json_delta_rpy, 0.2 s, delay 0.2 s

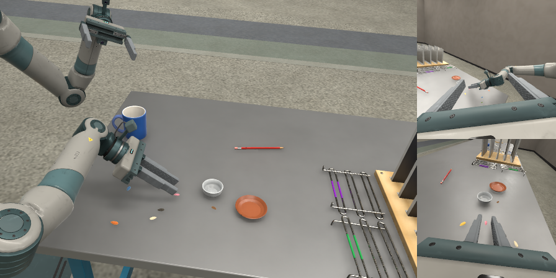R 678 -95 37, 80 -3 -60, -3 -100 0, 28. L 471 208 303, 37 -93 -9, -84 -37 38, 128. Camera 736 -791 703, 4 81 -58, 100 -1 6

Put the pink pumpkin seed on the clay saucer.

{"right": {"position": {"x": 1.1, "y": -0.6, "z": -3.1}, "rotation": {"roll": -0.1, "pitch": 0.1, "yaw": 0.2}, "grip": 0.18}}
